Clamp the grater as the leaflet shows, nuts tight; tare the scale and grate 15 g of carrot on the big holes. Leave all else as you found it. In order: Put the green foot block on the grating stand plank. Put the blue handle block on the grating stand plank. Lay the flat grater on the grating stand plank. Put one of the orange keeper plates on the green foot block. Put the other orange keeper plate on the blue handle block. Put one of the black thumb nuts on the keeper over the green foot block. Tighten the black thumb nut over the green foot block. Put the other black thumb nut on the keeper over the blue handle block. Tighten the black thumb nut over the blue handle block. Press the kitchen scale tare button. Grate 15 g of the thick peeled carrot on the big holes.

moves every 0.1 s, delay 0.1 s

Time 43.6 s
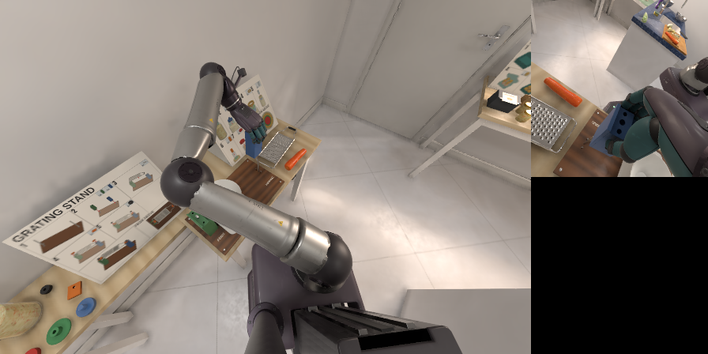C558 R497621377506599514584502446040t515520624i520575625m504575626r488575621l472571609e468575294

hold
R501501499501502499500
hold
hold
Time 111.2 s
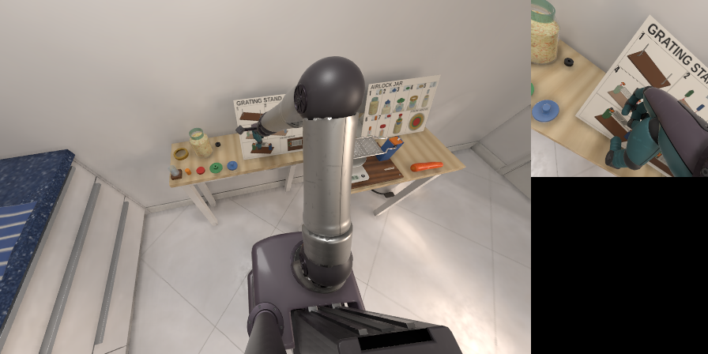C558 R493653394492600497472500596023t516521607i517573607m506543575r490540567l479539560e531538311

R428510513499499505500
R428510513499499505500
R429512515499499505500
R431515517499500505500
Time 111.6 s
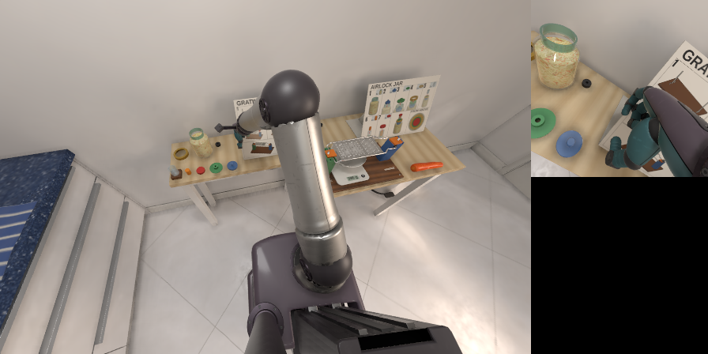C558 R470656399487599496472501596023t516521607i517573607m506543575r490540567l479539560e517544315

R435520521499500505500
R439527525499500506500
R448535531499500506500
R457542536499500506500
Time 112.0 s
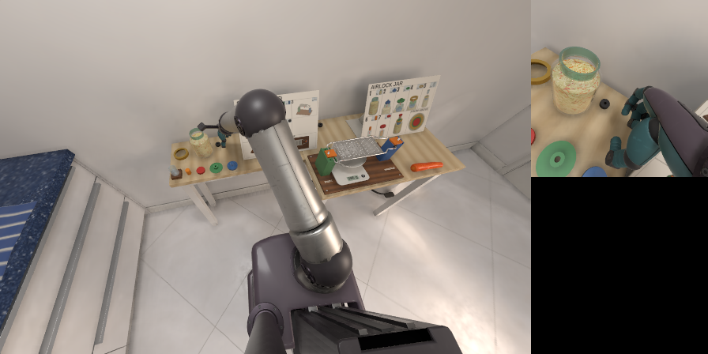C558 R450663405482598494472501596023t516521607i517573607m506543575r490540567l479539560e505555321

R470548541500499506500
R482551543500500506500
R493547539500500505500
R500539531500500504500
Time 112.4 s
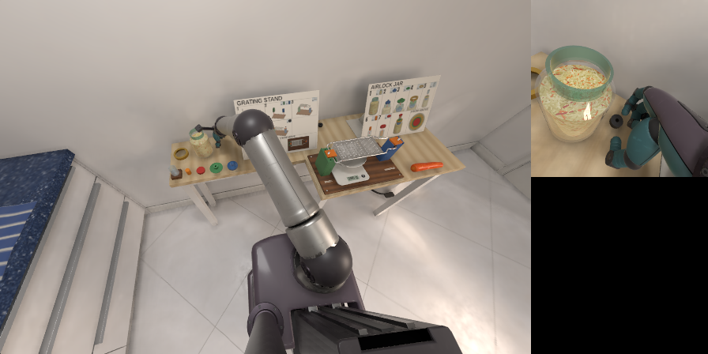C558 R440677417476597492471500596023t516521607i517573607m506543575r490540567l479539560e500575331

R503525520500500503500
hold
hold
hold
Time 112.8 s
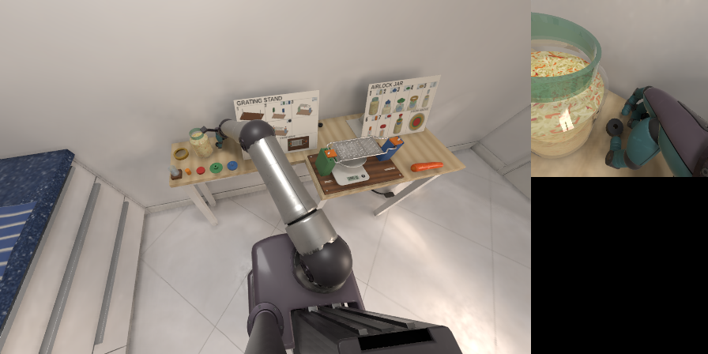C558 R439685424474596492471500596023t516521607i517573607m506543575r490540567l479539560e501588338

R501499500
hold
R501499500t500501499
R500504500t500503499i500498500m500500499r500500499l500500499
R499509499t500502500
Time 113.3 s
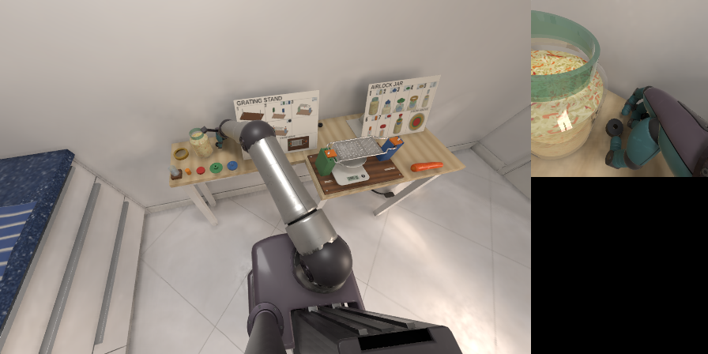C558 R439686424474596492471500596022t516521606i517573607m506543575r490540567l479539560e502589338

R498512499t500502500
R498512499t500499500
R499510499t500501500i500498500
R499507500t501504499i501495499m500500497r500500497l501501498
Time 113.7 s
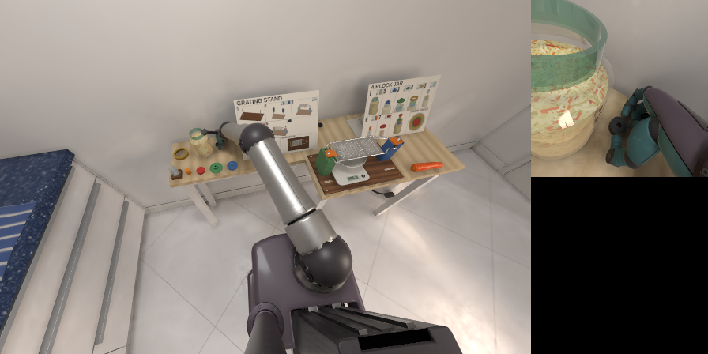C558 R439690424474596492471500596020t516523606i517571607m506543574r490540566l478539559e501591339

R500504499t500499500i500500501m500500501r500500501l501500500
Rt500499501i500502501m500500501r500500501
R501501499t500498501
Rt501504500i501495500l500500501
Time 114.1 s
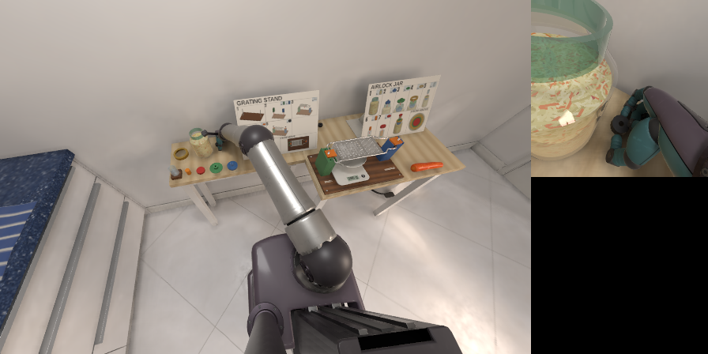C558 R438691424474596492471500596019t517523607i517571608m506543574r490540566l479539559e501593339

Rt501505500
Ri500495500
Rt500499499i500499499
Rt499502498i500497498m500500499r500500499l500500499
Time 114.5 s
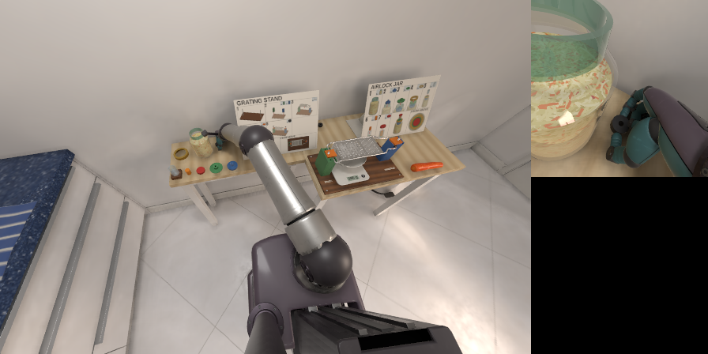C558 R438691424474596492471500596014t517526607i517567608m506543574r490540566l479539560e501594339

Rt500505498i501495497m500500497r500500497l500500497
Ri501495498m500500497l501500497
Rt500506498i501494498m500500497r500500497l501501497
Rm500500497r500500497l501501497
